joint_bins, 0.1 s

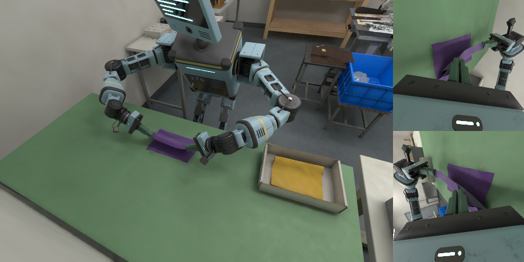R joints 118 44 -93 86 141 -52 4, 581 -103 80, -1 85 -53, 27 -51 -82, 3. L joints 116 45 -91 86 138 -53 6, 585 113 78, 1 -84 -54, -25 -53 81, 2. Torso joints 333. Base. Camera 1030 388 751, -60 -31 -73, -41 91 -5

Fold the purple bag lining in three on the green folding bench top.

128 128 128 128 128 128 128 13 128 128 128 128 128 128 128 12 128 128 128 128
